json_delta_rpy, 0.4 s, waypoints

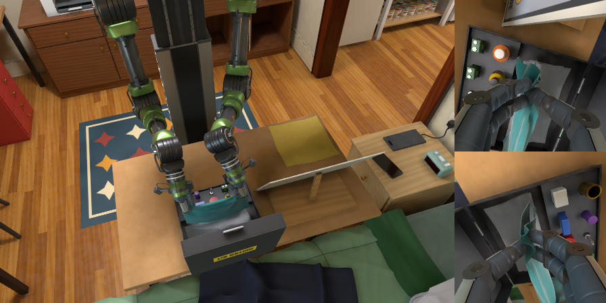R 617 -151 159, 9 14 -99, -98 19 -7, 0, tips 0 -8 146, 12 5 147, -12 5 148. L 618 36 161, 4 13 -99, 98 19 7, 0, tips 0 7 144, 12 -7 146, -12 -8 145. Base. Camera 1245 -159 1198, -61 15 -77, 29 96 -4

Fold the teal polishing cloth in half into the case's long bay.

{"right": {"position": {"x": 0.4, "y": -1.5, "z": 1.1}, "rotation": {"roll": -0.1, "pitch": 0.0, "yaw": -0.1}, "thumb": {"thumb_x": 0.0, "thumb_y": 13.8, "thumb_z": -6.4}, "index": {"index_x": 0.0, "index_y": -10.1, "index_z": -4.8}, "middle": {"middle_x": 0.0, "middle_y": -11.8, "middle_z": -5.7}}, "left": {"position": {"x": -0.2, "y": 0.9, "z": 0.1}, "rotation": {"roll": 0.2, "pitch": 0.0, "yaw": 0.1}, "thumb": {"thumb_x": 0.0, "thumb_y": -6.7, "thumb_z": -3.1}, "index": {"index_x": 0.0, "index_y": 5.3, "index_z": -2.5}, "middle": {"middle_x": 0.0, "middle_y": 5.1, "middle_z": -2.1}}, "base": {"forward": -0.1, "left": -0.1, "turn_left": 0.0}}
